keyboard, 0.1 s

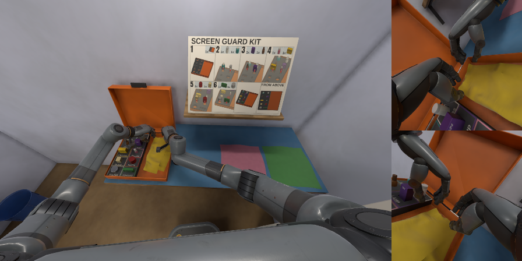R -186 638 483, -31 90 30, -28 -39 88, 22, tips 17 28 123, 25 66 125, 6 66 125, -14 66 121. L -278 642 478, 9 98 16, -64 18 -74, 22, tips 17 -27 124, 25 -66 124, 6 -66 125, -14 -66 121. Base. Head -5 50. Camera 718, 0 77 64, 100 0 0

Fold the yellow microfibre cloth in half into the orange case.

R> d4 r10 s6 q2 l1 x1 L> a1 r9 s3 e2 j1 x1
